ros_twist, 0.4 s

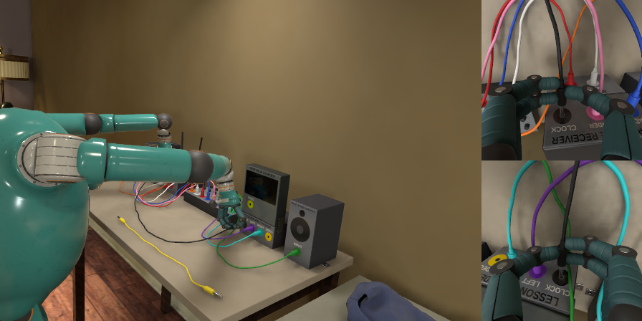R 605 -190 31, 13 -25 -96, -10 96 -27, 6, tips 0 -11 128, 12 11 129, -12 12 130. L 602 308 118, 11 7 -99, 9 99 8, 5, tips 0 12 129, 12 -10 129, -12 -11 130. Base. Camera -207 -1089 554, 66 72 -22, 75 -65 9

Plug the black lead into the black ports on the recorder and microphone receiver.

right_twist: {linear: {x: 0.018, y: 0.000, z: -0.001}, angular: {x: 0.00, y: 0.00, z: 0.00}}
right_gripper: {position: 0.000}
right_thumb: {thumb_x: 0.000, thumb_y: 0.000, thumb_z: 0.000}
right_index: {index_x: 0.000, index_y: 0.000, index_z: 0.000}
right_middle: {middle_x: 0.000, middle_y: 0.000, middle_z: 0.000}
left_twist: {linear: {x: 0.015, y: 0.001, z: -0.001}, angular: {x: 0.00, y: 0.00, z: 0.00}}
left_gripper: {position: 0.000}
left_thumb: {thumb_x: 0.000, thumb_y: 0.000, thumb_z: 0.000}
left_index: {index_x: 0.000, index_y: 0.000, index_z: 0.000}
left_middle: {middle_x: 0.000, middle_y: 0.000, middle_z: 0.000}
cmd_vel: {linear: {x: 0.000, y: 0.000}, angular: {z: 0.000}}
